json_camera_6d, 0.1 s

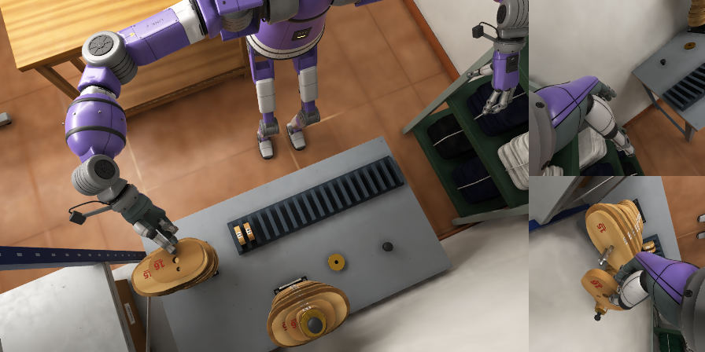R -199 161 728, 74 64 -17, 1 25 97, 12, tips 15 34 124, 24 61 125, 6 61 125, -10 42 56. L 610 -237 945, 0 24 97, -28 -93 23, 96, tips 15 12 123, 21 -106 124, 4 -106 125, -13 -107 122. Base. Camera 1187, 0 -23 -97
{"right": {"position": [-0.199, 0.161, 0.728], "rotation": [-0.668, 0.724, -0.174, 0.013, 0.245, 0.969], "gripper": 0.012, "thumb": [0.015, 0.034, 0.124], "index": [0.024, 0.061, 0.125], "middle": [0.006, 0.061, 0.125], "ring": [-0.010, 0.042, 0.056]}, "left": {"position": [0.610, -0.237, 0.945], "rotation": [-0.961, 0.271, -0.065, -0.278, -0.934, 0.226], "gripper": 0.096, "thumb": [0.015, 0.012, 0.123], "index": [0.021, -0.106, 0.124], "middle": [0.004, -0.106, 0.125], "ring": [-0.013, -0.107, 0.122]}, "base": [0.000, 0.000, 0.000]}

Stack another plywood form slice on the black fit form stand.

{"right": {"position": [-0.236, 0.179, 0.734], "rotation": [-0.671, 0.720, -0.178, 0.011, 0.249, 0.969], "gripper": 0.000, "thumb": [0.018, 0.057, 0.114], "index": [0.022, 0.049, 0.120], "middle": [0.005, 0.048, 0.119], "ring": [-0.010, 0.042, 0.056]}, "left": {"position": [0.611, -0.237, 0.945], "rotation": [-0.961, 0.271, -0.064, -0.278, -0.934, 0.226], "gripper": 0.096, "thumb": [0.015, 0.012, 0.123], "index": [0.021, -0.106, 0.124], "middle": [0.004, -0.106, 0.125], "ring": [-0.013, -0.107, 0.122]}, "base": [0.000, 0.000, 0.000]}
